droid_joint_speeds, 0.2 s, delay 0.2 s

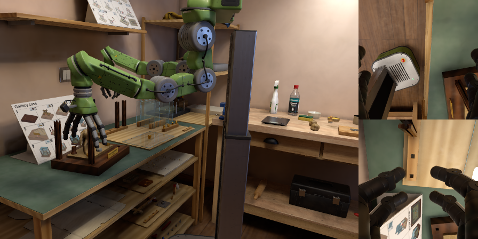R joints 10 23 54 32 119 137 -48, 611 -332 1072, -1 -15 -99, -96 29 -4, 30, tips 18 -23 146, 18 23 146, -18 23 146, -18 -23 146. L joints 35 -9 75 47 119 149 -119, 439 449 1046, 0 0 -100, 92 -39 0, 126, tips 18 74 147, 18 -74 147, -18 -74 147, -18 74 147. Torso joints 827. Base. Camera 20 1378 1356, 10 -97 -23, -99 -11 4

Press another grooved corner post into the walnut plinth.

[0.16, 0.27, -0.33, -0.10, 0.10, -0.19, 0.11, 0.76, 0.000, 0.000, 0.000, 0.000, 0.000, 0.000, 0.000, 0.000, 0.000, 0.000, 0.000, 0.000, 0.01, -0.01, 0.01, 0.00, 0.00, 0.00, -0.01, 0.00, 0.000, 0.000, 0.000, 0.000, 0.000, 0.000, 0.000, 0.000, 0.000, 0.000, 0.000, 0.000, 0.000, 0.000, 0.000, 0.00]
